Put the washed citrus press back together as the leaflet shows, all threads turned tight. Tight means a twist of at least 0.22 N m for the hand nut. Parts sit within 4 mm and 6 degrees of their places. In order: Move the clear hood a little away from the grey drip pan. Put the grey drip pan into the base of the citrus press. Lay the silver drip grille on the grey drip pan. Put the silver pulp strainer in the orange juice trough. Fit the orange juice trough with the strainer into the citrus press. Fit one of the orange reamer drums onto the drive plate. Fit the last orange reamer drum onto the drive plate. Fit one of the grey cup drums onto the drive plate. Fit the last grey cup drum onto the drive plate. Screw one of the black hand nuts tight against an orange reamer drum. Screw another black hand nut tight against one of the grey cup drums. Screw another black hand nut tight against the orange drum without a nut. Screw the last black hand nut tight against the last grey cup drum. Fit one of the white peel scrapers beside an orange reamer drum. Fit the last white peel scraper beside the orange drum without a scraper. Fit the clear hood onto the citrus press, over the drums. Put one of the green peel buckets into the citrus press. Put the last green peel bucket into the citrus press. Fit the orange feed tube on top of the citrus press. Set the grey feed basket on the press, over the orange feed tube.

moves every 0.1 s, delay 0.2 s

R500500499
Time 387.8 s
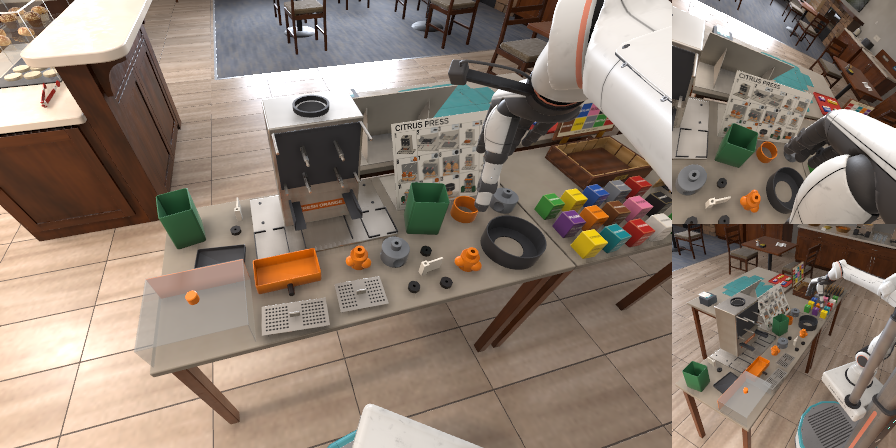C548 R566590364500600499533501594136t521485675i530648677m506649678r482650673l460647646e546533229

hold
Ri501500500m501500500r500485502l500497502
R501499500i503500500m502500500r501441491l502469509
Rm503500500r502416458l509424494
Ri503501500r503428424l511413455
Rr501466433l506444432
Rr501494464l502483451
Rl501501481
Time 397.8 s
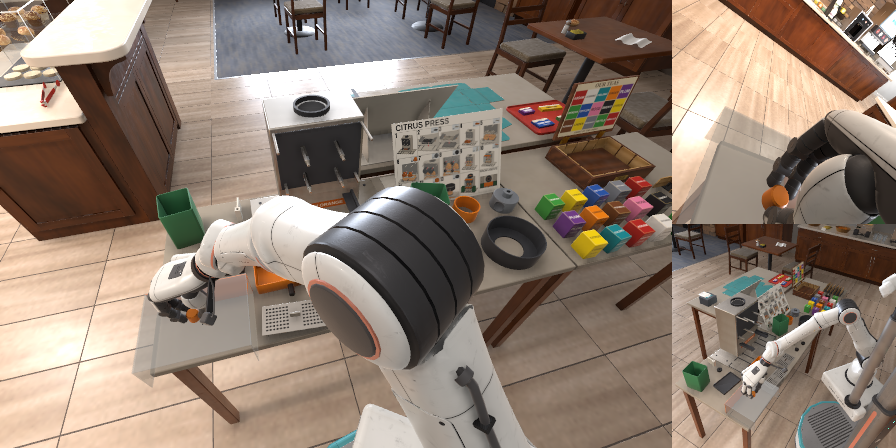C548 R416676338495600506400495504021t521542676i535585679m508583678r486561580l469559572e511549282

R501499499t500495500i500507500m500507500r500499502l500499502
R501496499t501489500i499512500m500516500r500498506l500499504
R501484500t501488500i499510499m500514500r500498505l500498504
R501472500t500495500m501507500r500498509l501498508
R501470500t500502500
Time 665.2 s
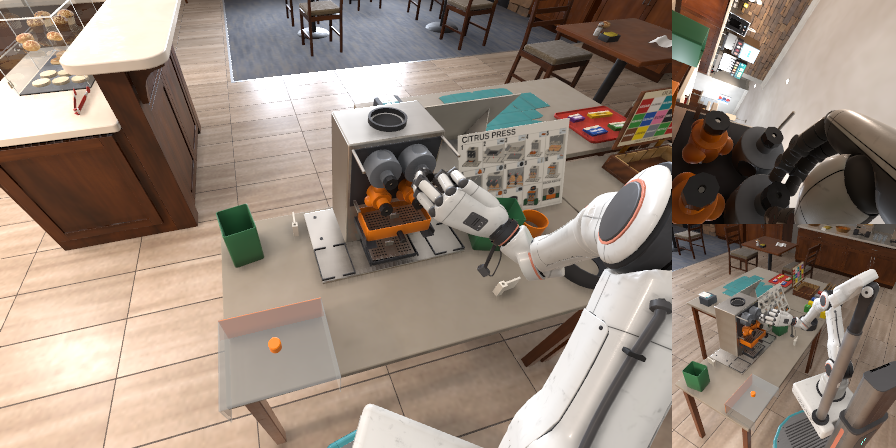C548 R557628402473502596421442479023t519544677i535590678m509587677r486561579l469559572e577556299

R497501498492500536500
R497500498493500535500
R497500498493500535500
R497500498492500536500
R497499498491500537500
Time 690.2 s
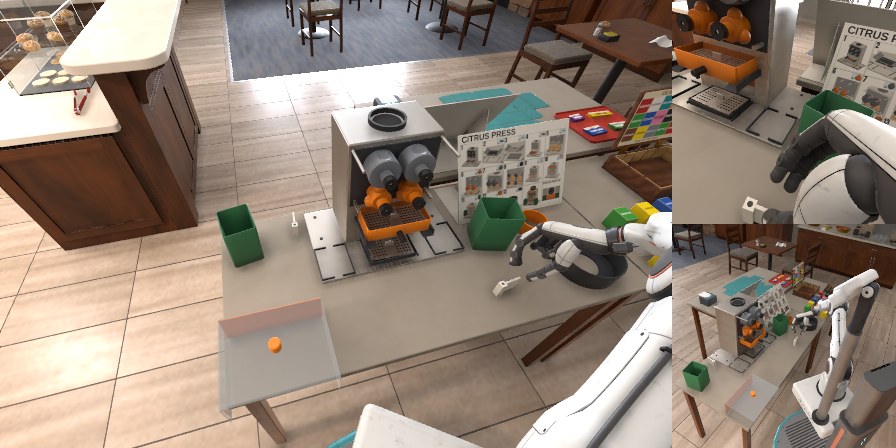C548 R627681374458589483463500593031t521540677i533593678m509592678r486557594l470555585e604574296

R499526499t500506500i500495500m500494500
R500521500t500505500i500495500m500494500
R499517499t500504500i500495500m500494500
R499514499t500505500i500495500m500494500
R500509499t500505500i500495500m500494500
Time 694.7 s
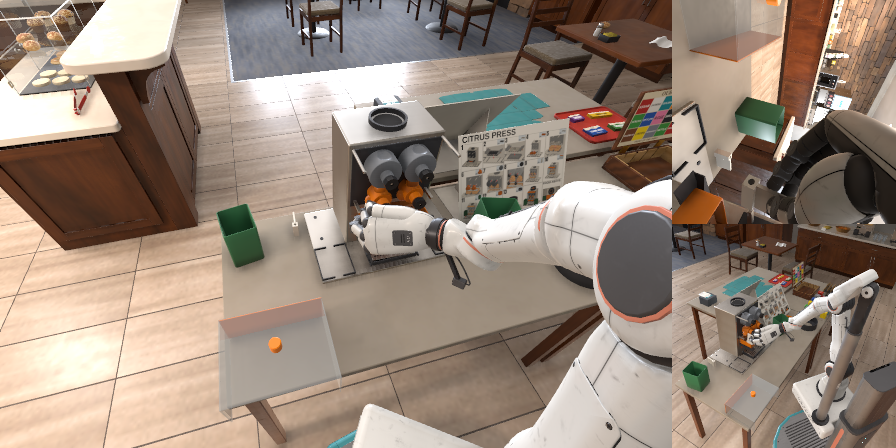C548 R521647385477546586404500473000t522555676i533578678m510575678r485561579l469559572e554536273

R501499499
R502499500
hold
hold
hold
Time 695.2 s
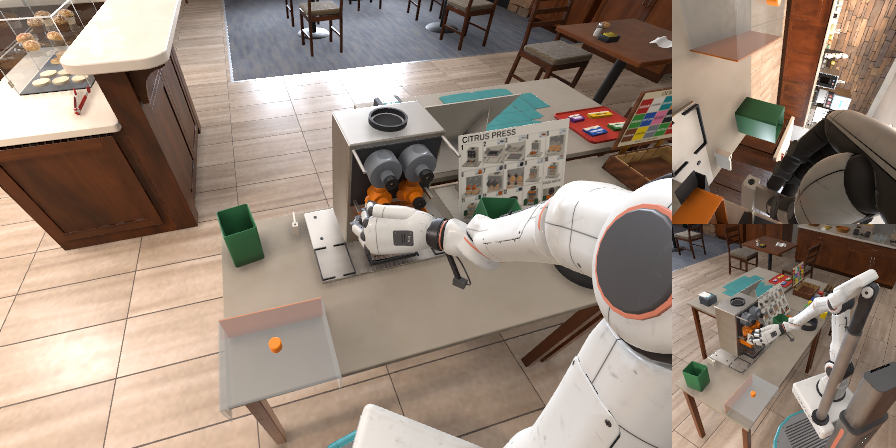C548 R522647385476546586404500473000t522555676i533578678m510575678r485561579l469559572e554536273

R499499503503495496500
R498498508505491493500
R498499511503493495500
R498499510
R498499509
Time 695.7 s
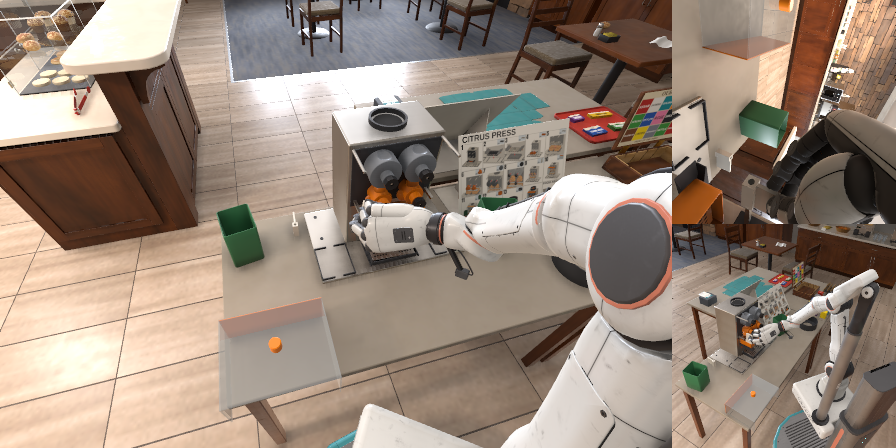C548 R521647388472544585407508465000t522555676i533578678m510575678r485561579l469559572e554537276

R497499509
R496499512
R496498515
R496499517
R496498517501500500500
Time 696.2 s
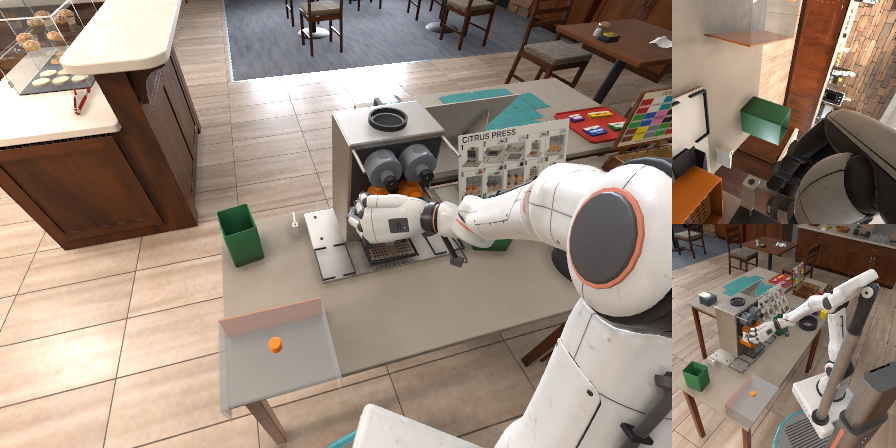C548 R518647395472544585407508465000t522555676i533578678m510575678r485561579l469559572e554539281

R496498514
R497498510
R499499505
R501499501
hold
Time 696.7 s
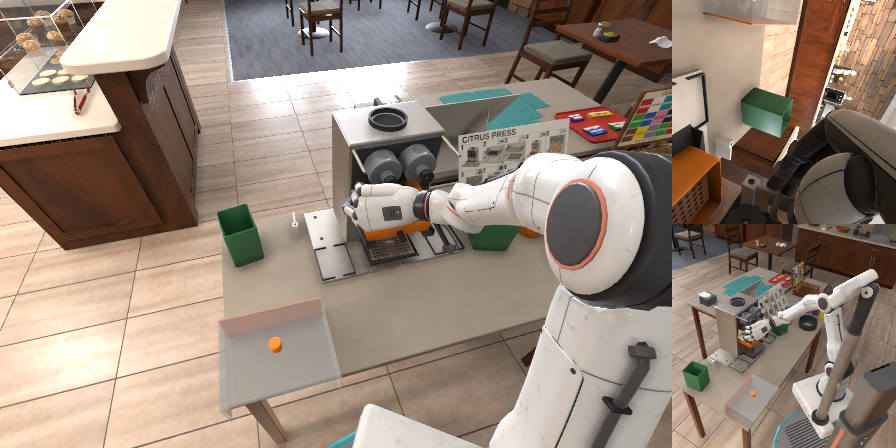C548 R516647402472544585407508465000t522555676i533578678m510575678r485561579l469559572e554542286

Rm498485492
Rt502521492i499491496m498488494
Rt500507498i500497499m499496498
R501498500500500501500t500499500i500501500m500501500
Rt500499500i499501500m501501500
R501499500500500500500t500498500i499502500m501502500
R500499500t500498500i500502500m500502500
Rt500496500i500504500m500504500
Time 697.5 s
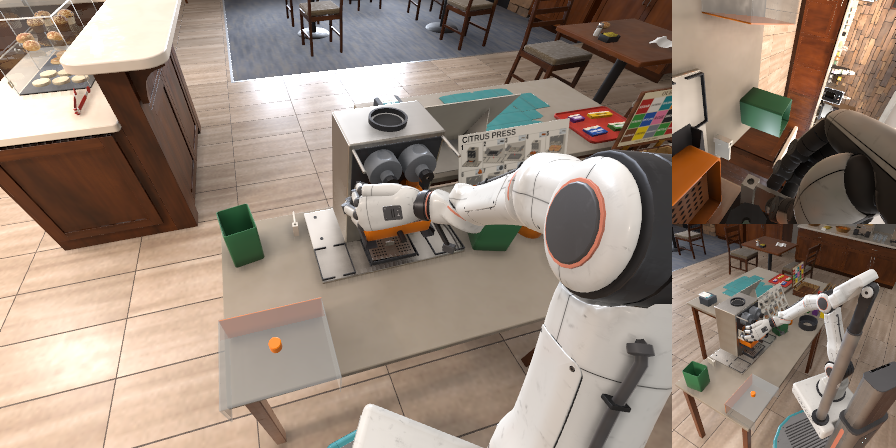C548 R517647403471544585407508465005t523553677i533581678m510578679r485561579l469559572e554542286

R501499498i500502500
R502499495t499499500m500505499r500499502l500500503
R505499481t499500500m499503499r500497509l501497507
R509499468r500498506l501498505
R510499466r500498509l501497507
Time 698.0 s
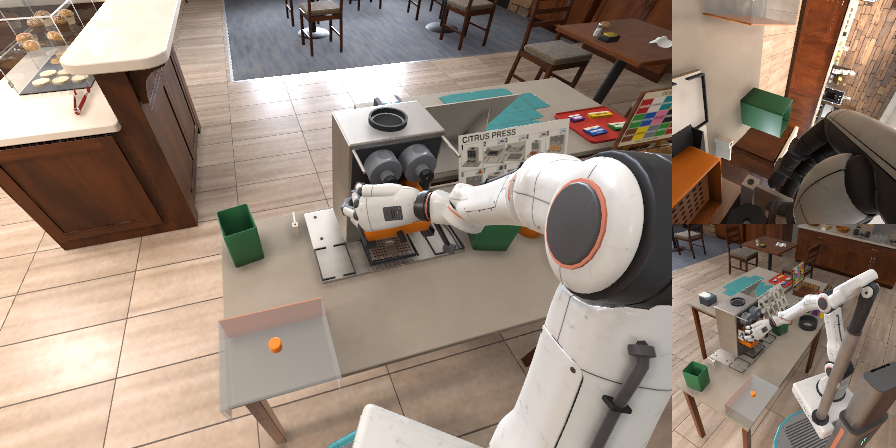C548 R517647399471544585407508465012t522550677i533583678m510583678r485560582l468559575e554541284

R508499472r500499507l501499506
R504500484500500499500l501499505
R501500494
Rr500500501l501500501
hold
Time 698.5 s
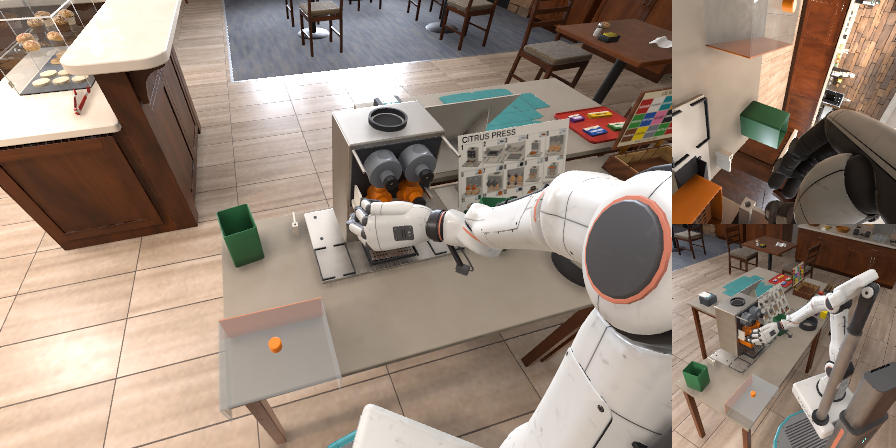C548 R521647388472543586407509465012t522550677i533583678m509584678r486557593l470556584e554537276

R498499498499501501500t500497500i500503500m500503500
R488502493493504502500t500491500i500509500m500508500
R476504488486509502500t500491500m500509500
R469506491481515503500
R467508498478520505500
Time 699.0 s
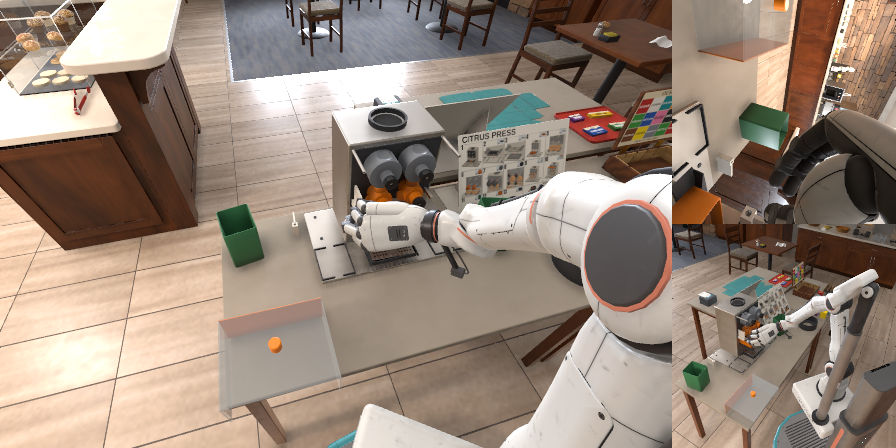C548 R515649386477552582404503471026t521543677i533590678m509590678r486557593l470556584e552536273

R468509506478524506500
R470508512478527507500
R473509516480529508500
R475509519482530509500
R477509520484531510500
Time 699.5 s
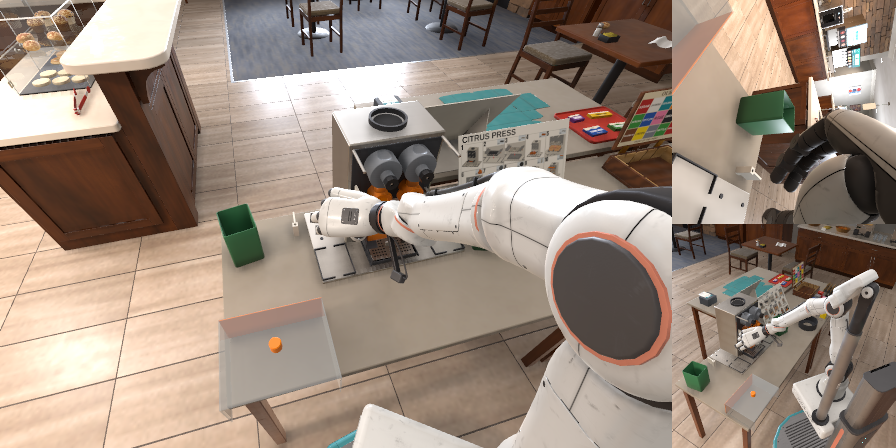C548 R499657390506584555404490526031t521541677i533592678m509593678r486557593l470556584e544536272

R479508522487532510500
R481508522489533510500
R482508522490533510500
R484506521493530510500
R487502521495528509500
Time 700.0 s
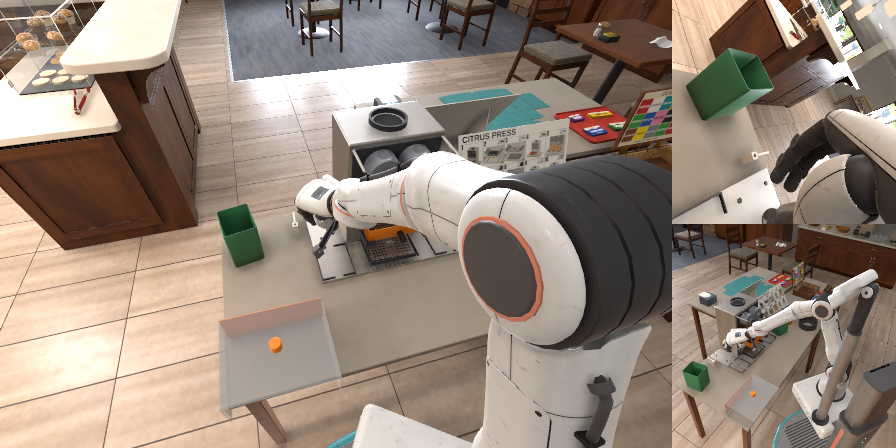C548 R489664399514595527435488575031t521541677i533592678m509593678r486557593l470556584e534541283

R488501522497528509500
R486504524499532510500
R485507525499535511500
R485509524501536512500
R486510523503537512500
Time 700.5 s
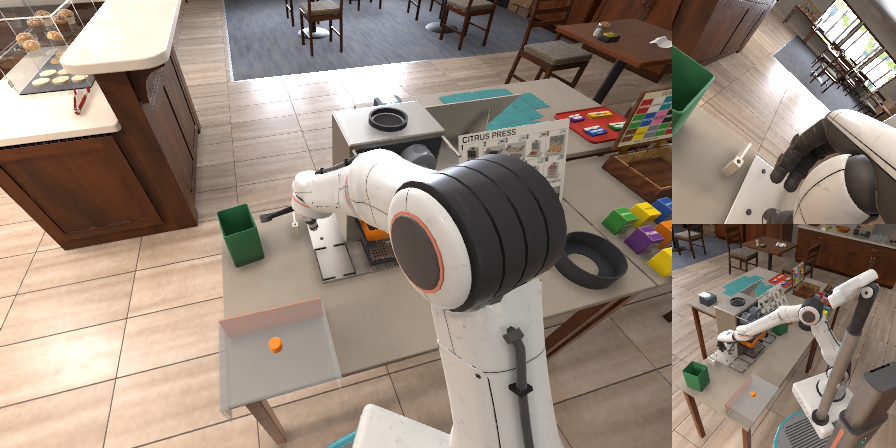C548 R481669409507599512490489599031t521541677i533592678m509593678r486557593l470556584e524550293

R486510522505537512500
R486511521506537512500
R487511521508537513500
R488511519509535512500
R489511517509532512500
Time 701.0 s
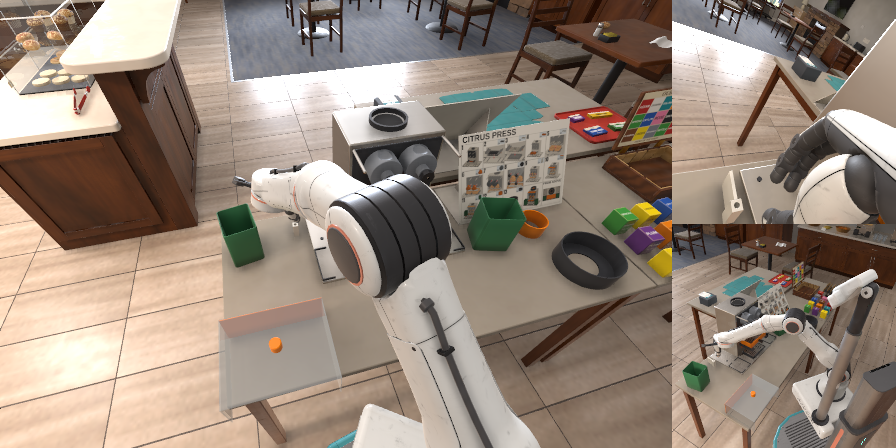C548 R473675422493598520559488580031t521541677i533592678m509593678r486557593l470556584e511565304

R490510514509529511500
R492508511508523509500
R494505508507517506500
R496503506505512505500
R496502504504509504500
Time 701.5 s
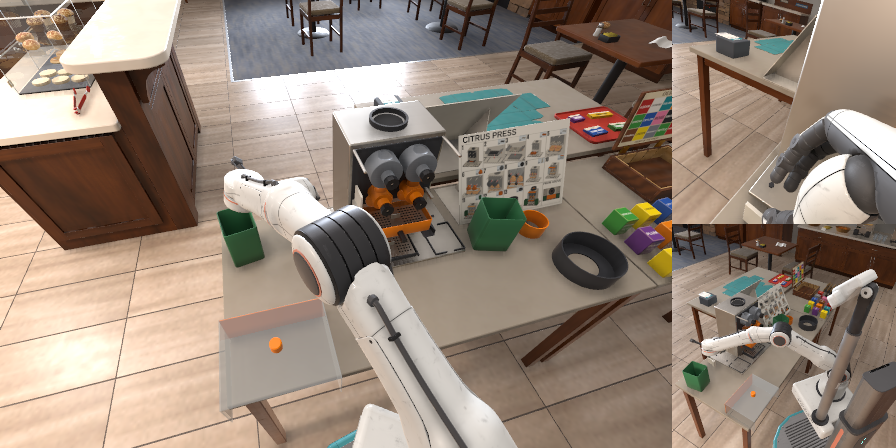C548 R468680430489592538591494541031t521541677i533592678m509593678r486557593l470556584e502583310

R497502504504508504500
R497502503504508504500
R498502502504508504500
R498502501504507504500
R500501500502505502500
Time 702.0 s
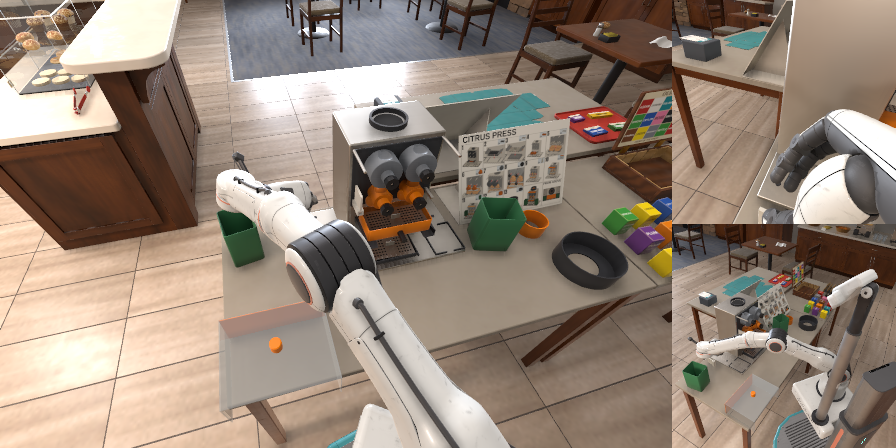C548 R466681433489588547597499524031t521541677i533592678m509593678r486557593l470556584e499591312

hold
hold
hold
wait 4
R500511499t500505500i500496500m500497500
R500523499t500506500i500495500m500495500
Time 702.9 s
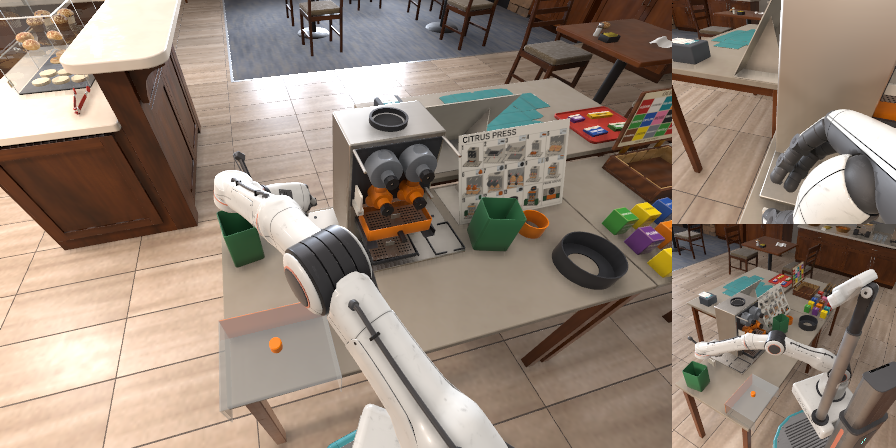C548 R465682434490587549598500520031t521541677i533592678m509593678r486557593l470556584e498593313

R501527499
R501522500t500505500i500495500m500495500
R501518499t500504500i500495500m500495500
R501515499t500504500i500495500m500495500
R500508499t500505500i500495500m500495500
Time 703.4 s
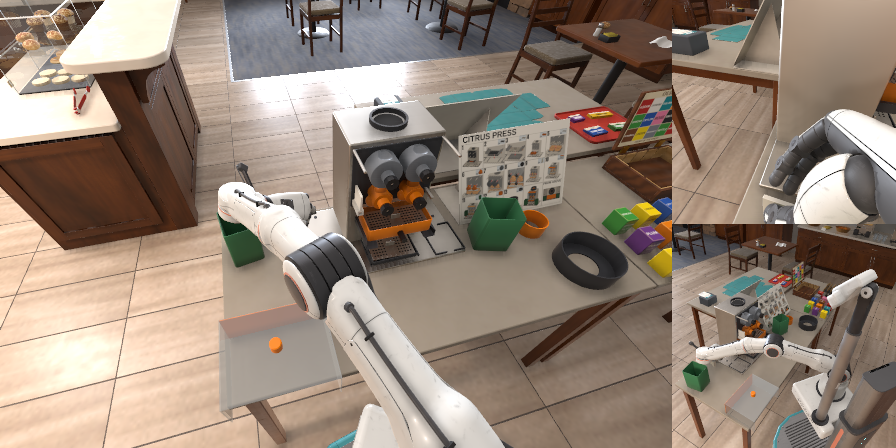C548 R465693434490587549598500520018t522548677i533586678m509587678r486557593l470556584e497601315

Ri500495500m500495500
Rt500505500i500495500m500495500
Rt500505500i500495500m500495500
Rt499500500i500494500m500495500
Rt500506498i500497499m500498499
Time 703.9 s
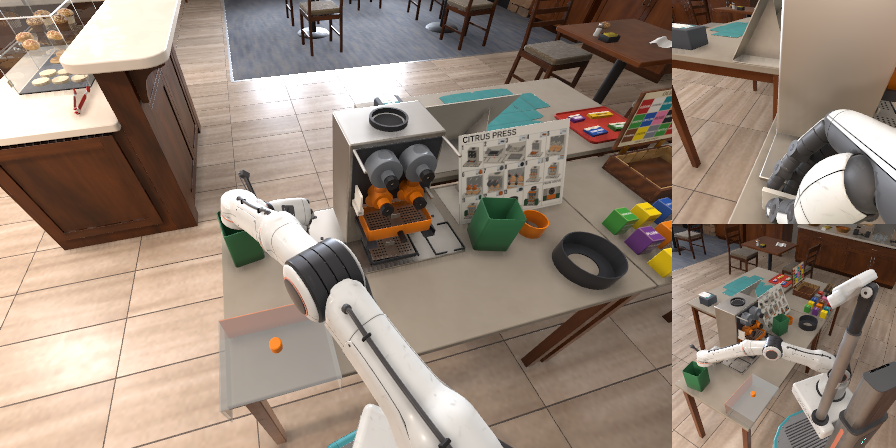C548 R465697434490587549598500520004t522553677i533578678m509579678r486557593l470556584e497602315

Rt501517493i498493496m499494496r500500497l500500497
Rt503529489i497490495m499490494r500500496l501500496
Rt503529488i497488494m499488493r500500496
Ri497486495m499487494r500500496l501501496
Rt503526490r500501496
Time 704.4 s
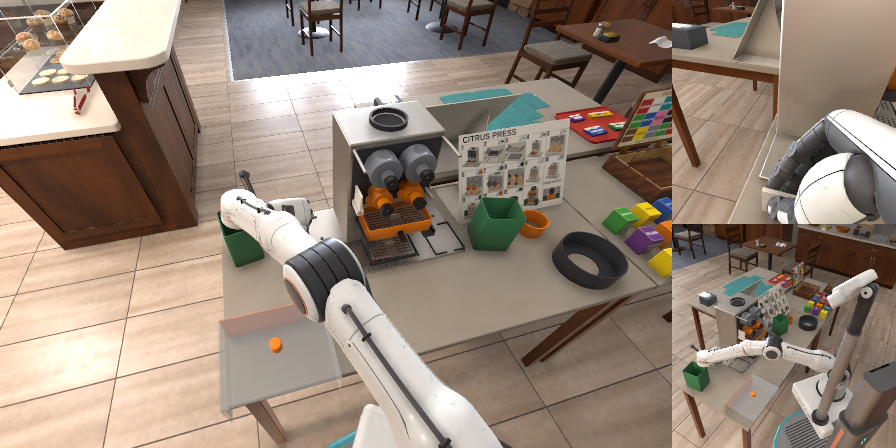C548 R465697434490587549598500520000t521556676i533577678m509578678r486557590l470556581e497603315

Rr500501496l501501497
Ri497486494r500501496l500501497
hold
R501496499t503527489r500501496l500501497
R501486499499499500500
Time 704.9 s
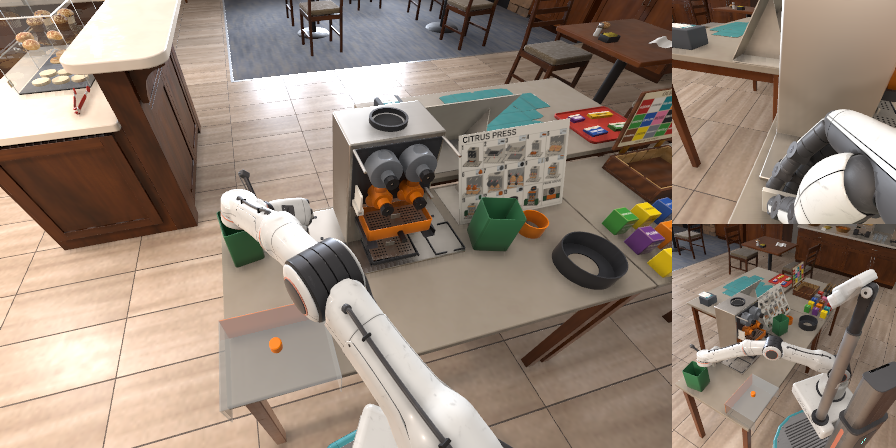C548 R465697434490587549598500520000t521556676i533576678m509578678r486558585l470557576e497603315

R501476500499498500500r500501497l500501497
R501475503499493499500
R502483505498488498500r499502498l500501498
R503490507497481497500
R502496506497474496500
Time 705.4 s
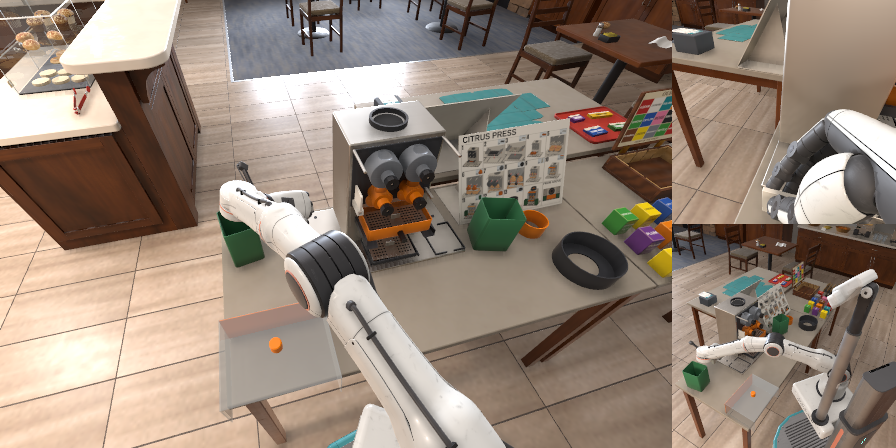C548 R465689435487588546596499528000t521556676i533576678m509578678r486559581l469559573e499594314

R501499501496470496500
R499501494496468497500
R498501485497468499500
R498502477497468500500
R498501469497468500500
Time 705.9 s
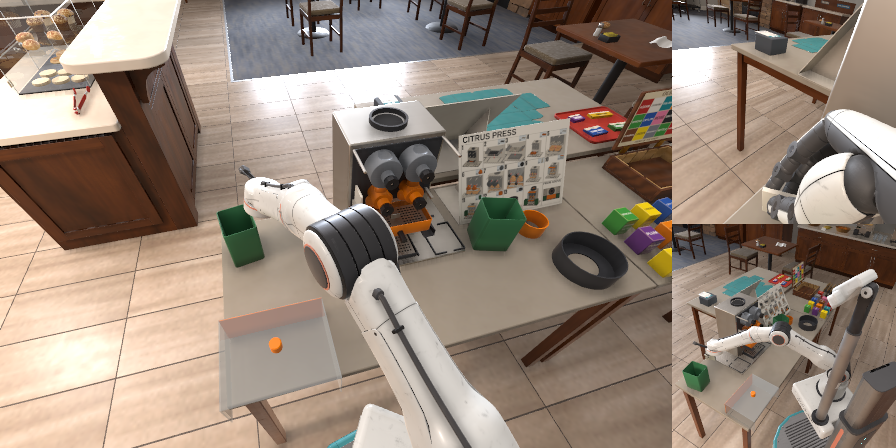C548 R464688435474592529570497572000t521556676i533576678m509578678r485560580l469559572e509577312

R497501461497469501500
R497499453497469503500
R498498447498470504500
R499496445499472505500
R500497443499474505500
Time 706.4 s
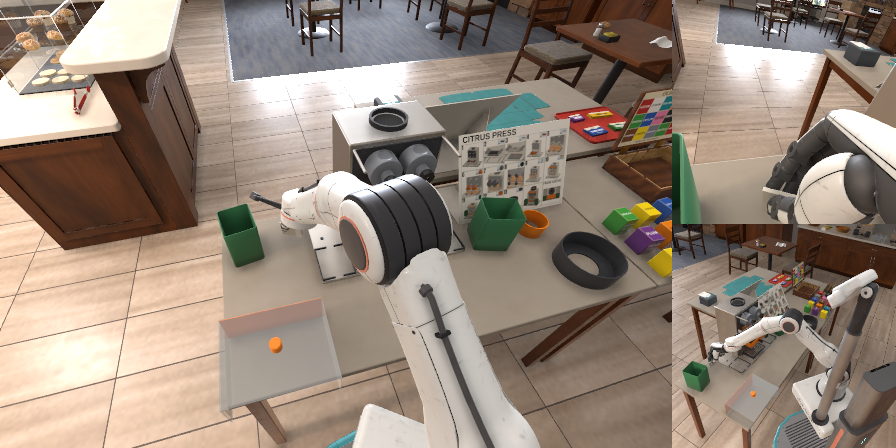C548 R462689414462592506518502598000t521556676i533576678m509578678r485560580l469559572e520562306

R501497443499477506500
R501497445498479506500
R501499453499483506500
R501503463499487505500
R500510476499492504500
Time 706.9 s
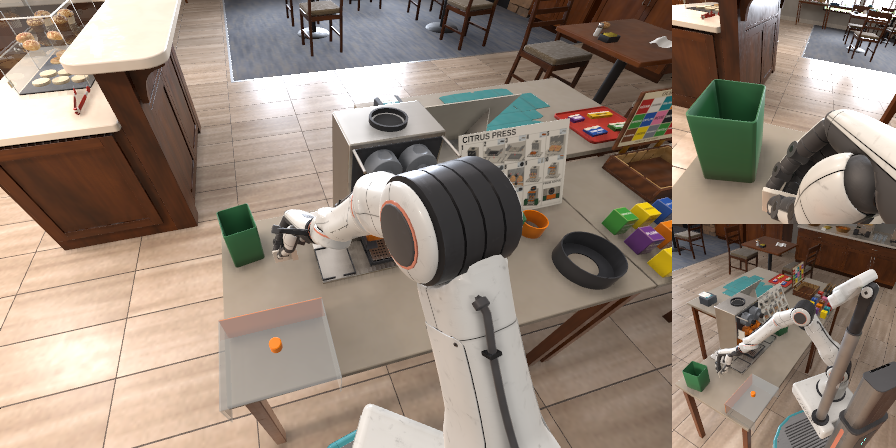C548 R461686386456589488476501597000t521556676i533576678m509578678r485560580l469559572e528552299

R501514487498495502500
R501510494
hold
hold
R501504498501502501500
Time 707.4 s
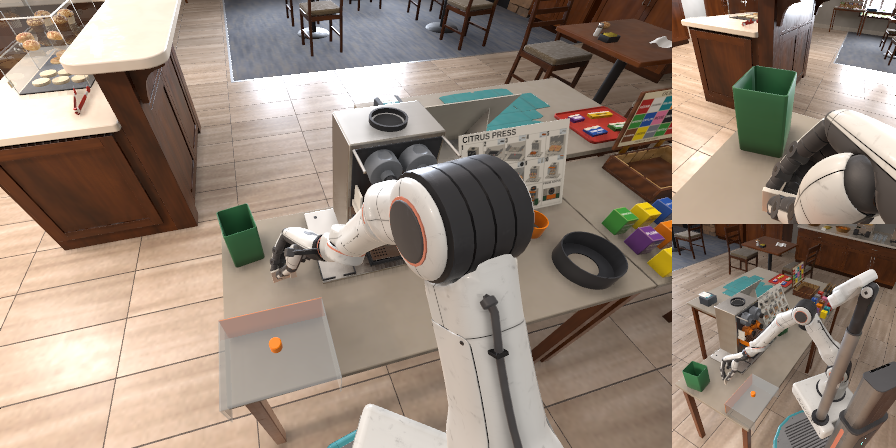C548 R461690377453587482465500594000t521556676i533576678m509578678r485560580l469559572e528554300

R501509499503503502500
R501511498503504502500
R502509499503504502500
R502509499502503501500
R501508499
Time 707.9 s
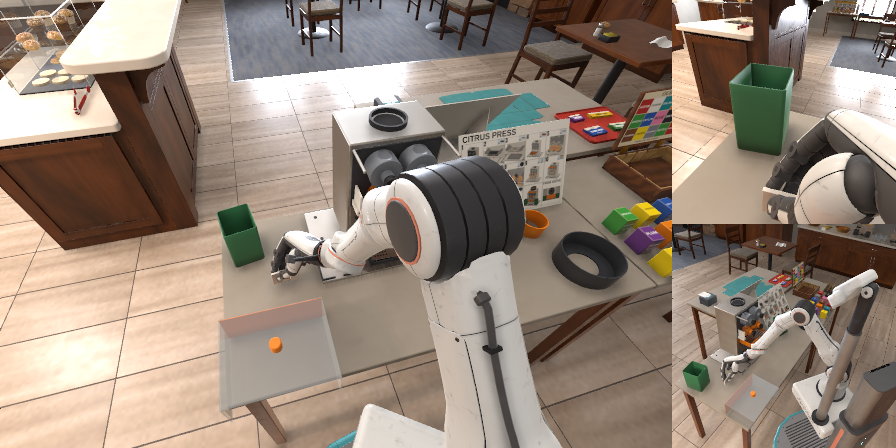C548 R461694377451586487470497595000t521556676i533576678m509578678r485560580l469559572e527556302

R500504499
Rt504526489m499487493r500501499
R501500499
hold
Rt503520493i498490496m499490495
Rt501507498i499497499m499497499
R501500499500501500500t500499500i500501500m500501500
Rt500499500i500501500m500501500
